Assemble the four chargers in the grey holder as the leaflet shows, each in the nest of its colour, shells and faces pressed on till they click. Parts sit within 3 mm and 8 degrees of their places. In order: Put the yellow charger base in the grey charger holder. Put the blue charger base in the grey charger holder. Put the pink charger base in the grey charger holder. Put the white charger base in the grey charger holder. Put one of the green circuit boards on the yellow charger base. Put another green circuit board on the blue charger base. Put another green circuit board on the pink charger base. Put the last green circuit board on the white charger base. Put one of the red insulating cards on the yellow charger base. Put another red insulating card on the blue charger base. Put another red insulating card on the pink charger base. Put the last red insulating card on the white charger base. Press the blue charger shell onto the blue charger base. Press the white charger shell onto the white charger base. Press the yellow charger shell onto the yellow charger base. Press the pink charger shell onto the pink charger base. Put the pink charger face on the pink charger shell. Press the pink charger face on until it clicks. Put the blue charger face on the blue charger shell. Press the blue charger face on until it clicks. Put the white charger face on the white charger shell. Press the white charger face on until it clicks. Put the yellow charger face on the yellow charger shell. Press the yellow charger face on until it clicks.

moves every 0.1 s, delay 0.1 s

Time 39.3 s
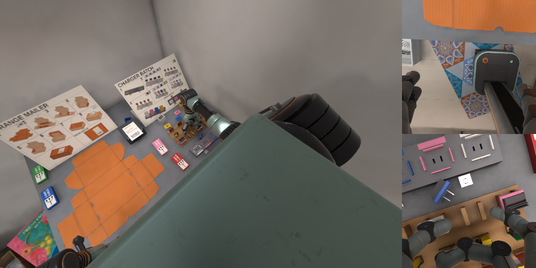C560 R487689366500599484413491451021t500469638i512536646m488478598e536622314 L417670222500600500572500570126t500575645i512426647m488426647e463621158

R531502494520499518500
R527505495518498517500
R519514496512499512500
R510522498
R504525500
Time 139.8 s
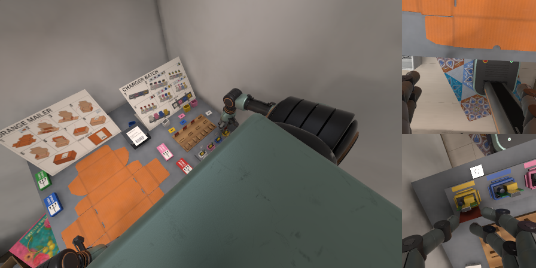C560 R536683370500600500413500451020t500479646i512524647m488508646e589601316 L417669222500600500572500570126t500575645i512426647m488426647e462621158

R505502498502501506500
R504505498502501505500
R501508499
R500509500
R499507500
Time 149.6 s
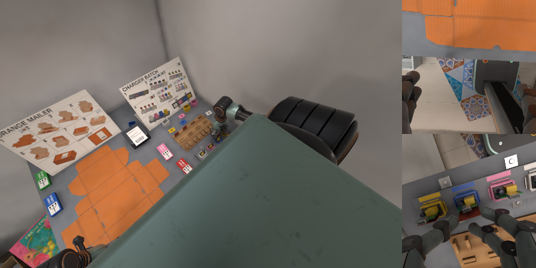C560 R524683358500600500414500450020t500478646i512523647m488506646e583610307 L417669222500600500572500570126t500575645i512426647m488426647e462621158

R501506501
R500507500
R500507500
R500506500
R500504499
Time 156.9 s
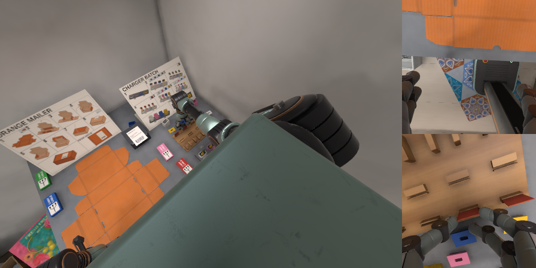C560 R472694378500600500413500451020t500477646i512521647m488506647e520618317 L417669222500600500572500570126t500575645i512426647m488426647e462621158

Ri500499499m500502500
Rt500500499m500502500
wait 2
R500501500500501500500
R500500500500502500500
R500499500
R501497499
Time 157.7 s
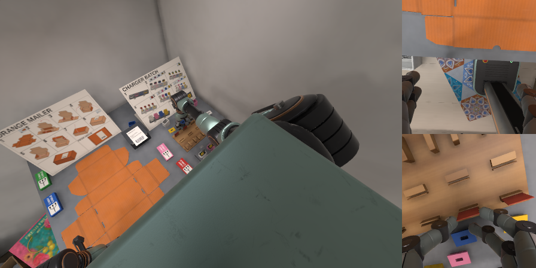C560 R472693378500600500412500453021t500476645i512522647m488506646e520618317 L417669222500600500572500570126t500575645i512426647m488426647e462621158

R501495499
R501493499
R500491500
R500489500
R500486500
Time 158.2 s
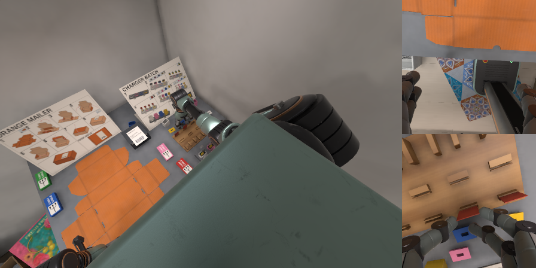C560 R472690378500600501412500453021t500476645i512522647m488506646e521619316 L417669222500600500572500570126t500575645i512426647m488426647e462621158

R502485499
R506482495
R512483490
R523489480
R534496472
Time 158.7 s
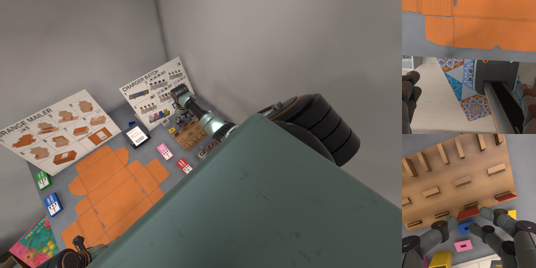C560 R477681374500600501412500453021t500476645i512522647m488506646e529622313 L417669222500600500572500570126t500575645i512426647m488426647e462621158

R541500467
R542501466
R543501465
R542501466
R540502467499499500500
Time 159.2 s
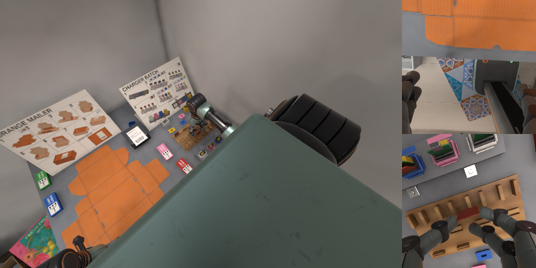C560 R496680359500600501412500453021t500476645i512522647m488507646e550626303 L417669222500600500572500570126t500575645i512426647m488426647e462621158

R538503469
R530506475
R521509483
R510508492
hold
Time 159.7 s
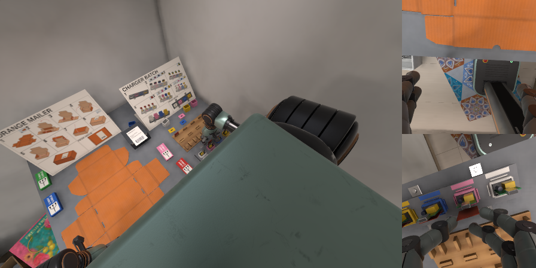C560 R512683346500600500412500452021t500476645i512522647m488507646e573621296 L417669222500600500572500570126t500575645i512426647m488426647e462621158

hold
hold
R499503500498501499500
R498505501497502499500
R498506501498502499500
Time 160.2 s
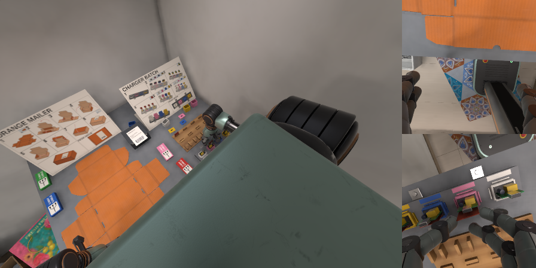C560 R512684346501600498412500453021t500476645i512522647m488507646e572621296 L417669222500600500572500570126t500575645i512426647m488426647e462621158

R500506500
R501506500
R501506500
R500504500
hold
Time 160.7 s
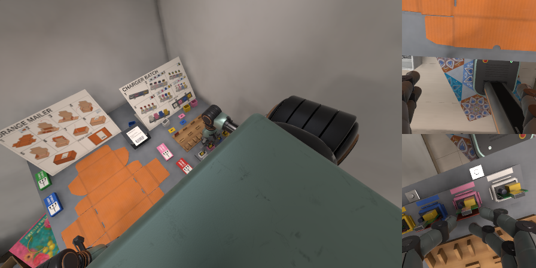C560 R512686346501600497411500454021t500476645i512522647m488507646e570622296 L417669222500600500572500570126t500575645i512426647m488426647e462621158

hold
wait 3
R499501499
hold
hold
hold
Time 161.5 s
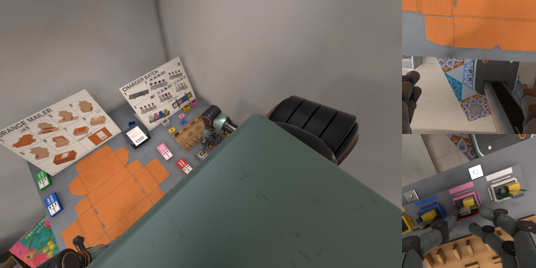C560 R511686346501600497411500454021t500476645i512522647m488507646e570622295 L417669222500600500572500570126t500575645i512426647m488426647e462621158

R500502500
R501505500
R501506500
R500506499
R500504499
hold
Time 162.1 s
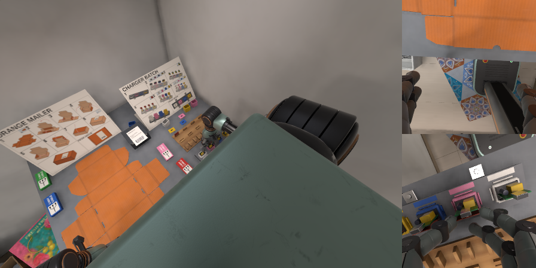C560 R511688346501600497411500454021t500476645i512522647m488507646e569623295 L417669222500600500572500570126t500575645i512426647m488426647e462621158

hold
hold
Ri500499500
R500500500t500499500i500499500
Rt500498500i500502500m500502500
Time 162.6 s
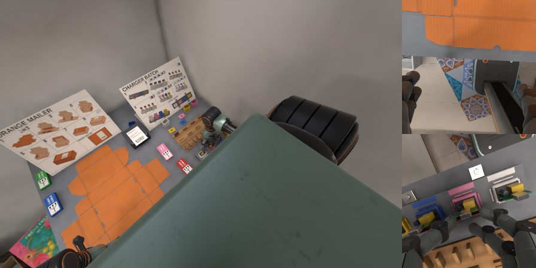C560 R512688346501600497411500454021t500476645i512522647m488507646e569623295 L417669222500600500572500570126t500575645i512426647m488426647e462621158

Rt500497500i500503500m500503500
Rt500496500i500505500m500505500
R500499500t500489500i500510499m500519500
R500489500t500491500m500523500
R498480500t500496500
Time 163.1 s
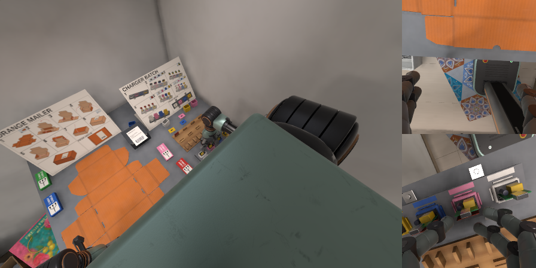C560 R511688346501600497411500454038t500468645i512529647m488517646e569623295 L417669222500600500572500570126t500575645i512426647m488426647e462621158

R490481503t500501500i500502500m500510500
R479488508
R463494515
R451498519501499500500
R447500520
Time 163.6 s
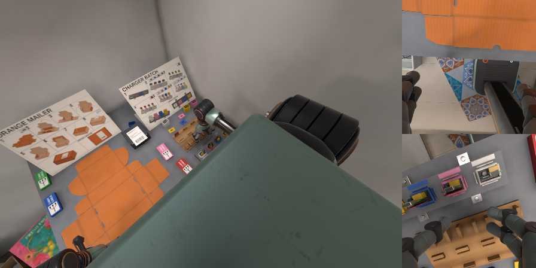C560 R500680351501600497411500454048t500467645i512532646m488531646e561625298 L417669222500600500572500570126t500575645i512426647m488426647e462621158

R445501520501499501500
R446501520501499501500
R446501520
R448502520502499500500
R450506519
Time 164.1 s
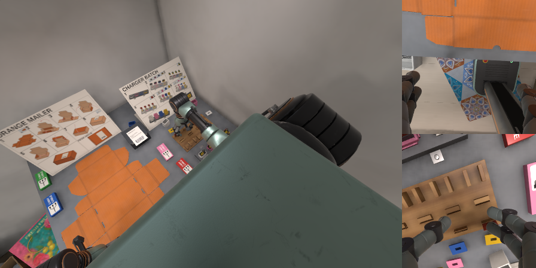C560 R473681361501600499412500452048t500467645i512532646m488531646e529626303 L417669222500600500572500570126t500575645i512426647m488426647e462621158

R465515513
R482522507
R496518502501500501500
hold
hold
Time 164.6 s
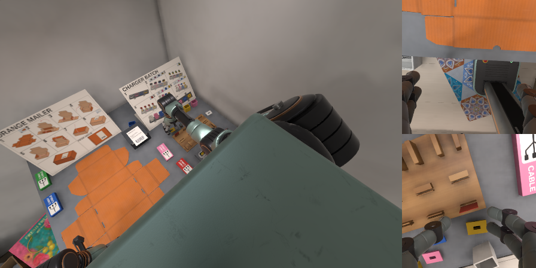C560 R460687366501600500412501452048t500467645i512532646m488531646e514620308 L417669222500600500572500570126t500575645i512426647m488426647e462621158

hold
R500509500t500504500i500496500m500496500
R501516500t500505500i500495500
R501517499500499500500m500496500
R500512499t500505500i500495500m500496500
